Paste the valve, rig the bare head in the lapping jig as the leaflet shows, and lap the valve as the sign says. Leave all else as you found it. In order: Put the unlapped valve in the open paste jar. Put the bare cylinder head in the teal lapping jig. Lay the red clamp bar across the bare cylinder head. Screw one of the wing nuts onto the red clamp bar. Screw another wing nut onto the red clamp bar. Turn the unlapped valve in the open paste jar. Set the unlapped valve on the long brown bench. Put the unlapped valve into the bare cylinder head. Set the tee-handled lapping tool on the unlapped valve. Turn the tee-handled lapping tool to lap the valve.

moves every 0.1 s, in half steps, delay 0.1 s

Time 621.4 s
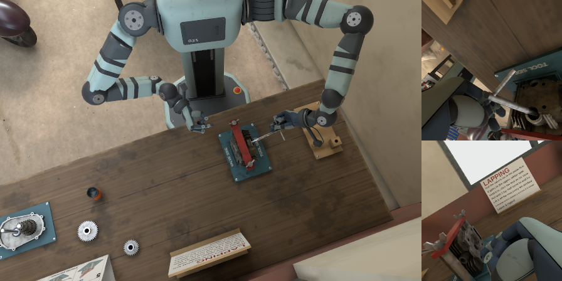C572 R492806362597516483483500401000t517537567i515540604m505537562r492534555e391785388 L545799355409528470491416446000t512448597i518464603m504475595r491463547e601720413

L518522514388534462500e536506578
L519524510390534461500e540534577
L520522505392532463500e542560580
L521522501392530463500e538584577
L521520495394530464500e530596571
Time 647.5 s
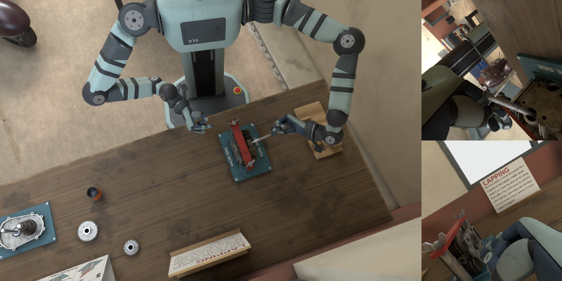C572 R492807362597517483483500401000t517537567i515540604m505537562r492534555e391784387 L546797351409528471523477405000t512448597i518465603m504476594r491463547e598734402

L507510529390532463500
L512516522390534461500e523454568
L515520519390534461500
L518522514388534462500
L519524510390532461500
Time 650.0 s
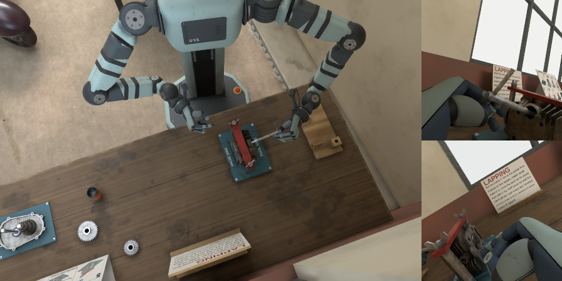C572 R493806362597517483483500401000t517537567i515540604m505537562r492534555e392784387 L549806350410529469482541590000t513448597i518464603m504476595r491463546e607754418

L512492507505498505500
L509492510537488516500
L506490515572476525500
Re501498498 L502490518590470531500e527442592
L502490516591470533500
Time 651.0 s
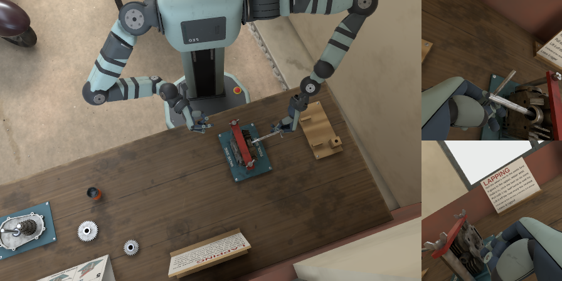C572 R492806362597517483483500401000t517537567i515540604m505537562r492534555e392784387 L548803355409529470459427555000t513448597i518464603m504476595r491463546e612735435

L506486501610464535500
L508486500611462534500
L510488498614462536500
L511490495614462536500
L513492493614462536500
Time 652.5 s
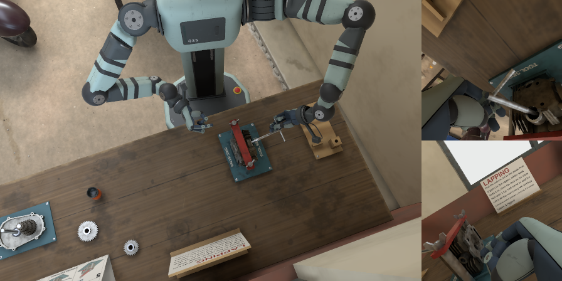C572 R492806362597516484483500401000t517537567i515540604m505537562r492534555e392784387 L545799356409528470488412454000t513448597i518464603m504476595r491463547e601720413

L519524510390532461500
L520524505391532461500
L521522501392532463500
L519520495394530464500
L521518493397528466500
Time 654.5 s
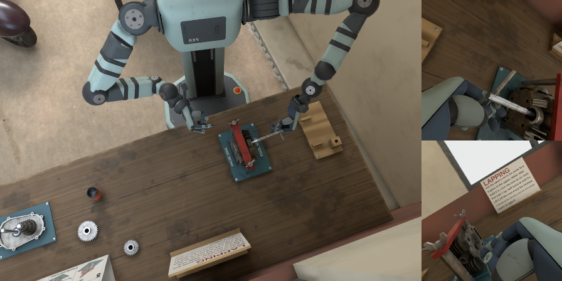C572 R492806362597517483483500401000t517537567i515540604m505537562r492534555e392784387 L547802355409529471462415536000t513448597i518464603m504476595r491463546e610729431

L508486500612462536500e459458424
L510488498614462536500e465488426
L511490495614462536500e469516425
L513494493614462536500e476540430
L515496492614462536500e483564438
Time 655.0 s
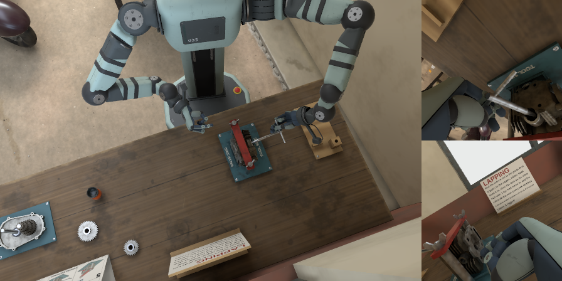C572 R492806362597517483483500401000t517537567i515540604m505537562r492534555e392784387 L546798354409528471499427432000t512448597i518465603m504476595r491463547e600722409

L515496492614462536500e490584451
L513496495607466533500e496592468
L512498499569476522500e501566485
L512500505529488509500
hold
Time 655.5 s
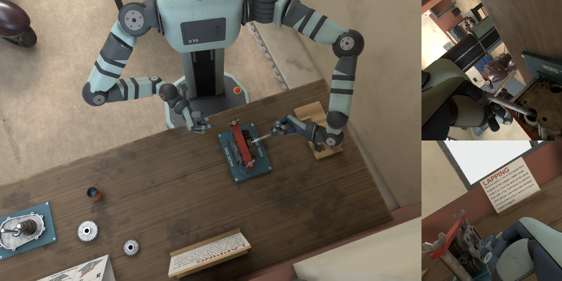C572 R492806362597517483483500401000t517537567i515540604m505537562r492534555e392784387 L547797351409528471528490404000t512448597i518464603m504476595r491463547e598738401

hold
L508500515457512484500
L506500523412526470500
L505504528392534463500
L509510527390534461500
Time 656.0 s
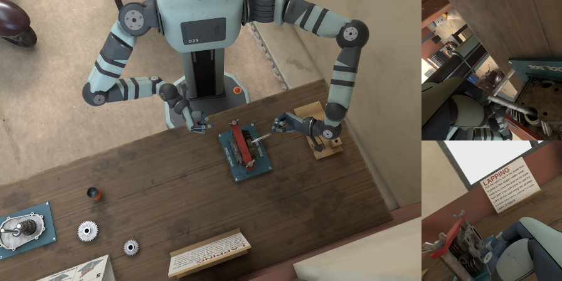C572 R492806362597517483483500401000t517537567i515540604m505537562r492534555e392784387 L546797353409528470514452413000t513448597i518464603m504476595r491463547e599730404

L512516522390534461500e521452567
L515520519390534461500e528480573
L516522515390534461500e535504576
L519524510390532461500e540530579
L519524503390532461500e542558578
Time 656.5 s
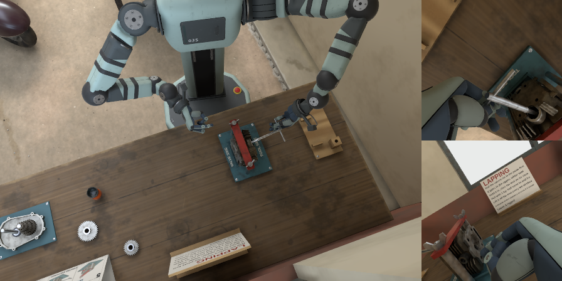C572 R492806362597517483483500401000t517537567i515540604m505537562r492534555e392784387 L546801356409528471472404495000t513448597i518464603m504476595r491463547e605720421

L520522499392532463500e538586577
L519520495394530464500
L519518493397528466500
L520514491401526467500
L521512486406524470500
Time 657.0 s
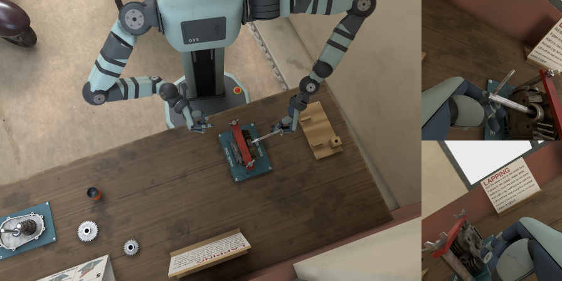C572 R492806363597517483483500401000t517537567i515540604m505537562r492534555e392784387 L548805355409529471460454579000t513448597i518464603m504476595r491463546e613739437

L521506486406526470500
L517498487397528468500
L515492492413524474500
L509490504485502498500
L505488513555480521500
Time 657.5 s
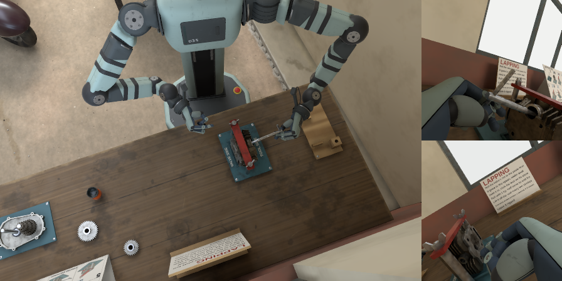C572 R492806362597517483483500401000t517537567i515540604m505537562r492534555e392784387 L549806351409530470479530593000t513448597i518464603m504476595r491463546e609750422

L502488518584470533500
L502490516588470532500
L503492512593470533500e508464558
L502492510597468534500e498458517
L504490507599466533500e487430472
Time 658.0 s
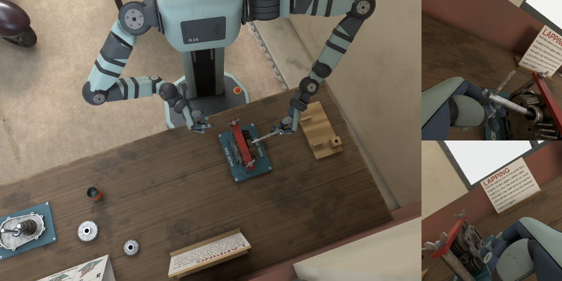C572 R492806363597517483483500401000t517537567i515540604m505537562r492534555e392784387 L548804354409529470459445573000t513448597i518464603m504476595r491463546e613738437

L505488505603466534500e473412439
L507486502607464533500e464414429
L506486501610462535500e461436427
L508486498611462534500e461462425
L509488496614462536500e465488424
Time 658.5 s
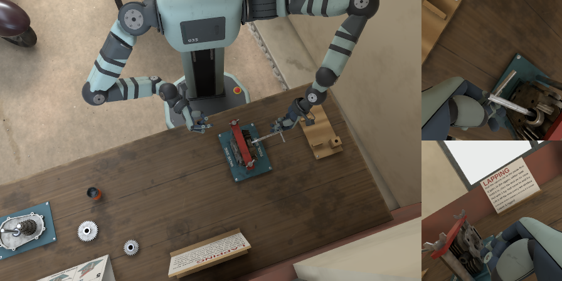C572 R492806362597517483483500401000t517537567i515540604m505537562r492534555e392784387 L547801355409529470472404495000t513448597i518464603m504476595r491463546e606722423

L511492493614462536500
L513494493614462536500
L515496492614462536500t507480484
L513496493614462536500
L512496497594468530500
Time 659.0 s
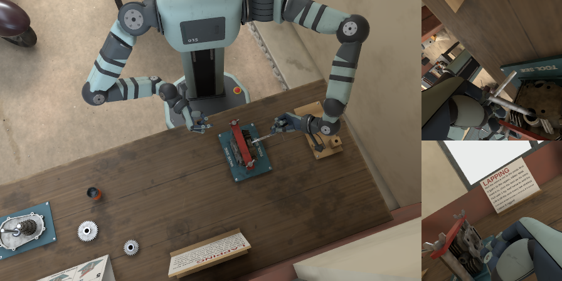C572 R492806362597517483483500401000t517537567i515540604m505537562r492534555e392784387 L546797352409529471512453413000t512448597i518465603m504476595r491463547e598726405

L508496508518492506500
L505498521439516480500
L505504528397530466500t506481485
L507510527388534462500
L512516522388534462500
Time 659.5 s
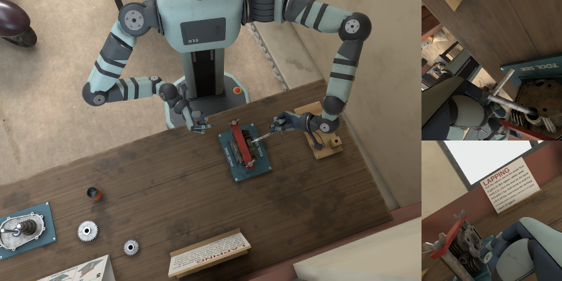C572 R492806362597516483483500401000t517537567i515540604m505537562r492534555e392784387 L545797354409528470504434425000t513448597i518464603m504476595r491463547e600726407

L515520519390532461500
L518524514390532461500e536508578
L519524510390532461500e540538577
L519524503390532461500e542564578
L520522499392532463500e537586575
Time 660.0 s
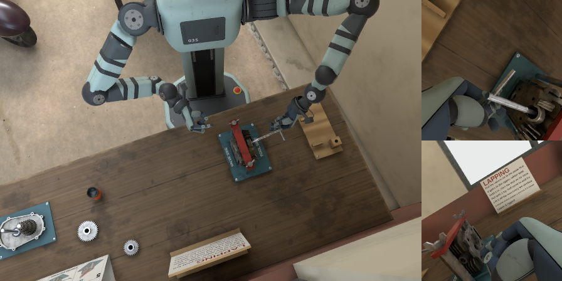C572 R492806363597516484483500401000t517537567i515540604m505537562r492534555e392784387 L546802356409528470464411528000t512448597i518465603m504476595r491463546e609726429

L519520495396530464500e529598569
L520518491399528465500
L522514488402526469500
L522510488406524470500
L519506487404526470500
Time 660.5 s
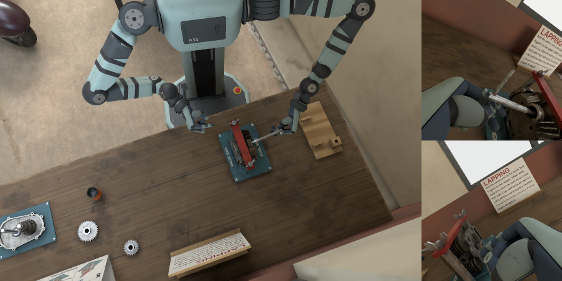C572 R492806363597517483483500401000t517537567i515540604m505537562r492534555e392784387 L548805354409529471463471588000t513448597i518464603m504476594r491463546e613741436

L517498487397528468500
L515492492406526472500
L512492499442516483500
hold
L510494506
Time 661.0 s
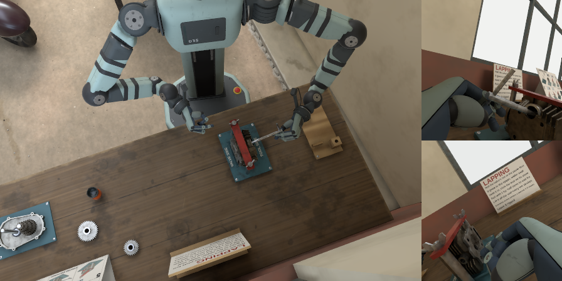C572 R492806362597517483483500401000t517537567i515540604m505537562r492534555e392784387 L549805350409530470483540590000t513448597i518464603m504476595r491463546e608752420

L510494506497498503500
hold
hold
L510494506537488516500
L507492513575474527500
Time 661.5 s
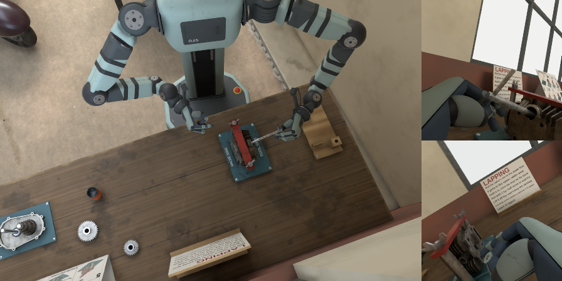C572 R492806362597517483483500401000t517537567i515540604m505537562r492534555e392784387 L549805351409529470479532593000t512448597i518464603m504476595r491463546e609751421

L503490520593468533500
Re501498498 L502492518591470533500e518458588
L503492512591472533500
L502492510595470534500
L504490507601468533500
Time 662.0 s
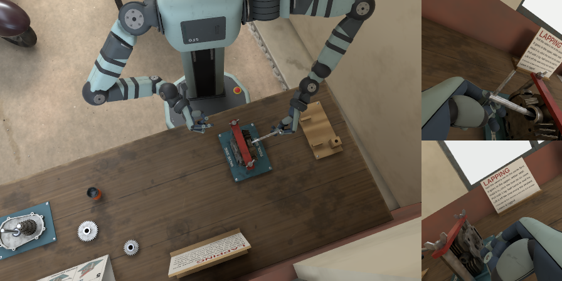C572 R492806363597517483483500401000t517537567i515540604m505537562r492534555e392784386 L548804354409529470459448575000t512448597i518464603m504476594r491463546e613739437

L505488505603466534500
L507486502605464534500
L507486502610462535500
L508486500611462534500
L509488496614462536500
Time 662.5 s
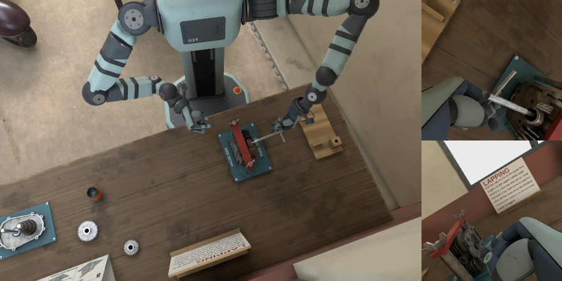C572 R492806362597517483483500401000t517537567i515540604m505537562r492534555e392784386 L546800355409529470474404489000t512448597i518465603m504476594r491463546e605720420

L511490495614462536500
L513492493614462536500
L515496492614462536500
L513496493614462536500
L513494495603466534500
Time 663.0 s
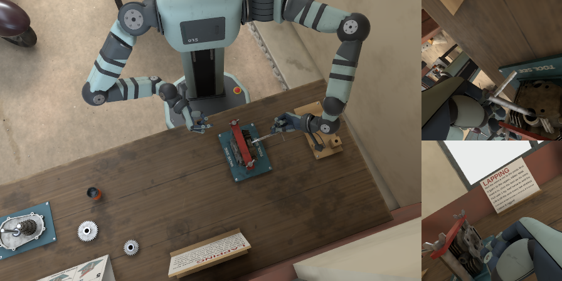C572 R492806362597517483483500401000t517537567i515540604m505537562r492534555e392784386 L546797352409529471511449415000t512448597i518465603m504476594r491463547e599725406

L510496506533488510500
L505498519451512483500
L503502528403528466500
L507510529390534463500
L512516522390534461500e520450565
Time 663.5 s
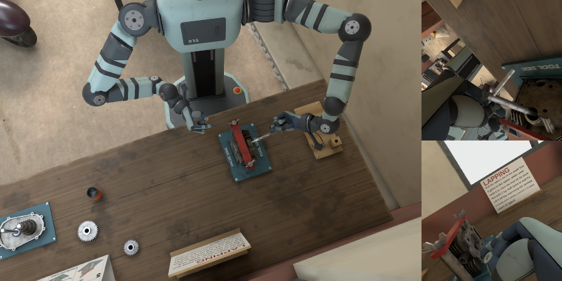C572 R492806362597516483483500401000t517537567i515540604m505537562r492534555e392784387 L545798355409528470501429429000t512448597i518465603m504476594r491463547e600722409

L515520519390534461500e528478573
L518522514390534461500e535502576
Re495500503 L519524510390534461500e538528577
L520524505390532461500e542556580
L519522502392530463500e541580581
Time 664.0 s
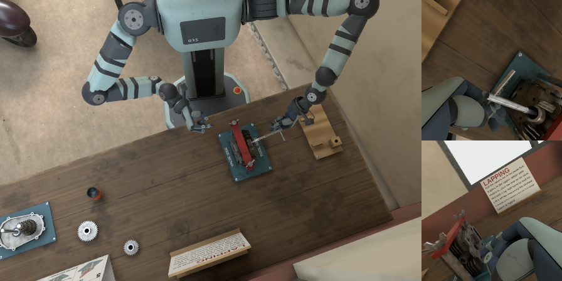C572 R492806362597517484483500401000t517537567i515540604m505537562r492534555e391784387 L546802356409529471464410524000t512448597i518465603m504476594r491463547e609725428

L520520497395530466500e533592574
L521518493397530466500e518590549
L522516488399526467500
L521512486404524468500
L521506486406524470500
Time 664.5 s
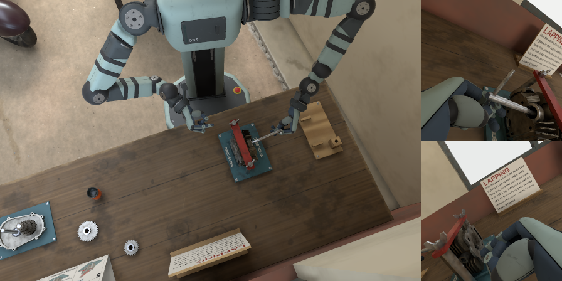C572 R492806363597517483483500401000t517537567i515540604m505537562r492534555e391784387 L549806353409529471463476590000t512448597i518465603m504476594r491463546e612742434

L519500487399528467500
L517492492409526473500
L511490501476504496500
L507490513548480519500
L503488520584470531500
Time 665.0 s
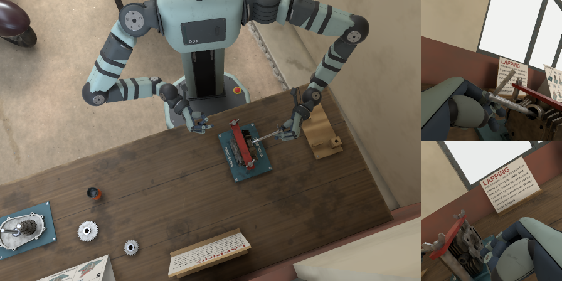C572 R492806362597517483483500401000t517537567i515540604m505537562r492534555e391784387 L549805351409530470475521595000t512448597i518465603m504476594r491463547e610750423

L502490518591470533500
L503492512593470533500e509464562
L504492507595468534500e499460521
L504490507599468533500e487434474
L505488505603466534500e476412444
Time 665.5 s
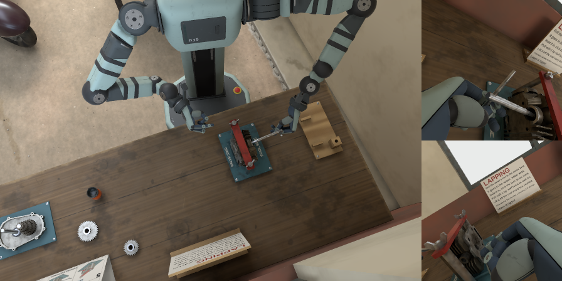C572 R492806363597517483483500401000t517537567i515540604m505537562r492534555e391784387 L548804354409529470459439568000t512448597i518464603m504476594r491463546e613738437

L505486503607464533500e466412430
L507486502610462535500e459432426
L508486500612462536500e461458425
L511488495614462536500e462484423
L511490493614462536500e469514425
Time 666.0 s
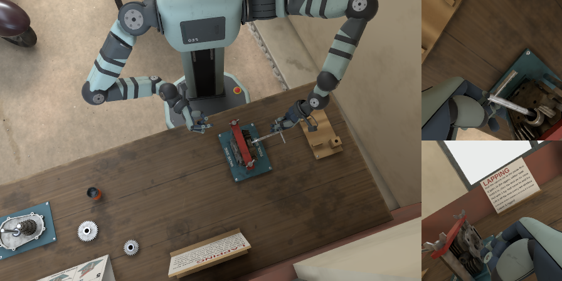C572 R492806362597516483483500401000t517537567i515540604m505537562r492534555e391784387 L546800355409529471478405476000t512448597i518465603m504476594r491463546e604720420

L513494493614462536500e477540432
L513496493614462536500e483562438
L513496493614462536500e490586451
L513494495598468531500
L510496508525490508500
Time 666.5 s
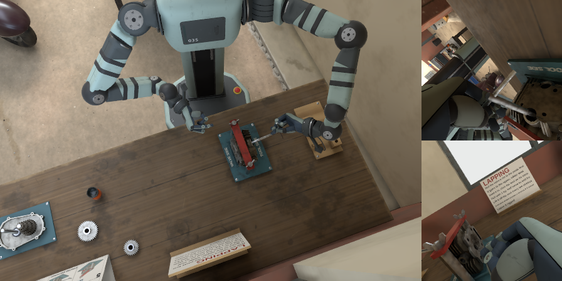C572 R492806362597517483483500401000t517537567i515540604m505537562r492534555e391784387 L546797352409529471520469407000t512448597i518465603m504476594r491463547e598730403

L505498521444514481500
L503504528399528467500
L507510527390532463500
L512516522390534461500
L515520519389534459500
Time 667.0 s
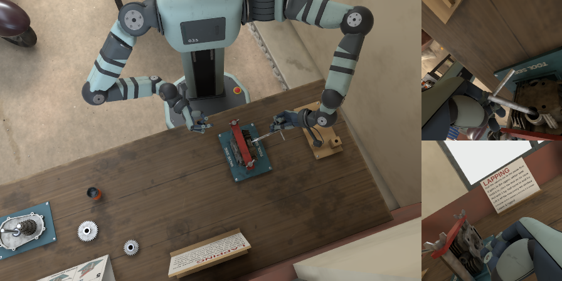C572 R492806363597516484483500401000t517537567i515540604m505537562r492534555e391784387 L545798355409528470496421438000t512448597i518465603m504476594r491463547e601723410

L518522514390534461500
L519524510390534461500
L520524505390532461500
L521522501392530463500
L519520495395530466500
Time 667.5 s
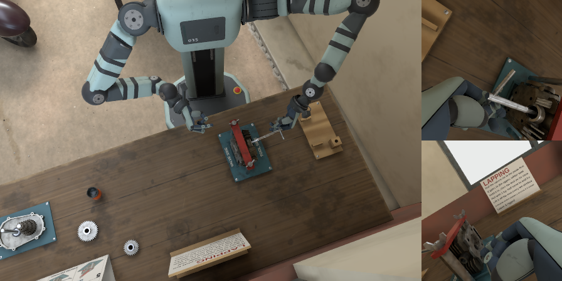C572 R492806363597516483483500401000t517537567i515540604m505537562r492534555e391784387 L547803356409529471462415536000t512448597i518465602m504476594r491463547e609725428

L520518491397528466500
L522514488401526467500
L522510488406524468500
L521506486406526470500
L519498487397528468500
